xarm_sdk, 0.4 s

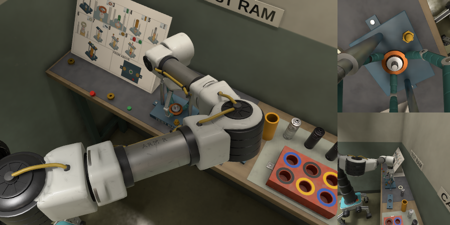R 547 -323 34, 0 0 -100, -25 97 0, 46, tips 0 -28 198, 27 16 199, -26 15 199. Base. Camera -74 -487 938, 54 17 -82, 29 -96 0
arm.set_servo_cartesian([546.6, -322.6, 34.1, -179.9, 0.1, -165.3])
arm.set_gripper_position(226)
arm.move_thumb(0.0, -27.9, 198.3)
arm.move_index(27.2, 15.7, 198.8)
arm.move_middle(-25.6, 14.7, 198.9)
base.move(0.0, 0.0, 0.0)

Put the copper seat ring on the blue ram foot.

arm.set_servo_cartesian([546.3, -322.9, 31.8, -179.9, 0.1, -165.3])
arm.set_gripper_position(152)
arm.move_thumb(0.0, -19.7, 196.3)
arm.move_index(14.3, 8.7, 195.8)
arm.move_middle(-13.4, 7.8, 195.8)
base.move(-0.1, 0.0, 0.0)
